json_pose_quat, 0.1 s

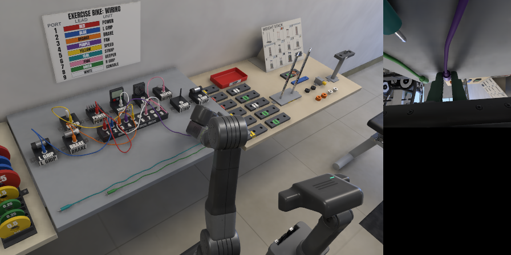R 470 -379 16, -3 -77 -64, 100 -3 0, 13. Base. Camera -215 483 974, 54 -50 -68, -60 -79 12
{"arm": {"position": [0.470, -0.379, 0.016], "rotation": [0.294, 0.652, 0.630, -0.303], "gripper": 0.013}, "base": [0.000, 0.000, 0.000]}

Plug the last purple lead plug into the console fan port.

{"arm": {"position": [0.470, -0.379, 0.019], "rotation": [0.295, 0.655, 0.629, -0.298], "gripper": 0.000}}
